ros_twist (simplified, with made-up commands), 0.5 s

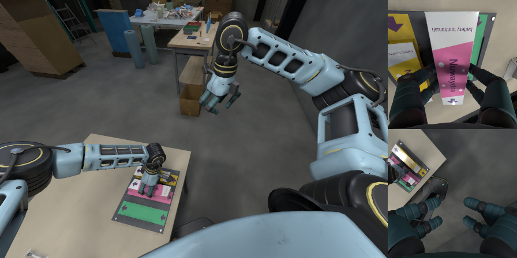R 419 -222 1261, -1 0 -100, 27 -96 0, 34, tips 19 -25 109, 19 25 110, -19 25 109, -19 -25 109. L 355 105 930, -18 35 -92, -79 51 35, 46, tips 19 31 131, 19 -31 131, -19 -30 131, -19 32 131. Base. Head -20 50. Camera 127 -27 1567, 60 -22 -77, -34 -94 0

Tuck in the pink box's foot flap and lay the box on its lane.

right_twist: {linear: {x: 0.000, y: 0.000, z: 0.000}, angular: {x: 0.00, y: 0.00, z: 0.00}}
right_gripper: {position: 0.034}
right_thumb: {thumb_x: 0.000, thumb_y: 0.000, thumb_z: 0.000}
right_index: {index_x: 0.000, index_y: 0.000, index_z: 0.000}
right_middle: {middle_x: 0.000, middle_y: 0.000, middle_z: 0.000}
right_ring: {ring_x: 0.000, ring_y: 0.000, ring_z: 0.000}
left_twist: {linear: {x: 0.012, y: 0.037, z: -0.038}, angular: {x: -0.27, y: -0.42, z: 0.02}}
left_gripper: {position: 0.031}
left_thumb: {thumb_x: 0.000, thumb_y: 0.000, thumb_z: 0.000}
left_index: {index_x: 0.000, index_y: 0.000, index_z: 0.000}
left_middle: {middle_x: 0.000, middle_y: 0.000, middle_z: 0.000}
left_ring: {ring_x: 0.000, ring_y: 0.000, ring_z: 0.000}
cmd_vel: {linear: {x: 0.000, y: 0.000}, angular: {z: 0.000}}
head: {pan: 0.00, tilt: 0.00}
